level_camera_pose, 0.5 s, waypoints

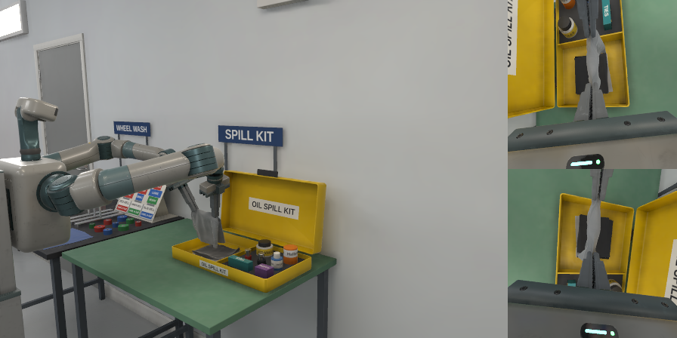R -172 476 1747, -5 94 33, 69 -20 69, 2. L -274 474 1839, 45 89 -12, -59 19 -79, 3. Base. Camera 697, 0 16 99, 100 1 0
R457619687495594533569480569002 L431619710545589488441519421003 B500500500

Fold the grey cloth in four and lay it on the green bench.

R438620669490596526569488572001 L412620692540590482438511423000
